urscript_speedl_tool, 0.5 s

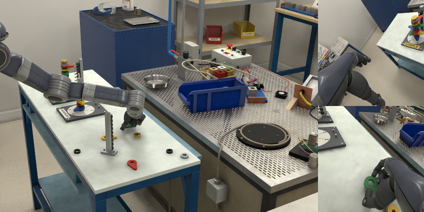R -129 869 1694, -38 92 14, 35 0 94, 19, tips 17 22 107, 17 69 107, 6 44 70, -10 40 63, -21 39 56. L -726 544 1794, 0 100 0, 5 0 -100, 96, tips 15 12 123, 21 -106 124, 4 -106 125, -13 -107 122, -28 -104 102. Base. Camera 886, 1 41 91, 100 -2 0

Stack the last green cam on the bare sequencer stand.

speedl(in_tool([0.179, 0.043, -0.087, -0.25, 0.00, 0.57]), a=5) # right
rq_move(245) # right
set_thumb([-0.001, -0.001, 0.000]) # right
set_index([0.000, -0.001, -0.001]) # right
set_middle([0.000, 0.000, -0.009]) # right
set_ring([0.000, 0.002, -0.008]) # right
set_little([-0.001, 0.000, -0.005]) # right
speedl(in_tool([-0.001, 0.000, 0.000, 0.00, 0.00, 0.00]), a=5) # left
rq_move(0) # left
set_thumb([0.000, 0.000, 0.000]) # left
set_index([0.000, 0.000, 0.000]) # left
set_middle([0.000, 0.000, 0.000]) # left
set_ring([0.000, 0.000, 0.000]) # left
set_little([0.000, 0.000, 0.000]) # left
set_base([0.000, 0.000, 0.000])
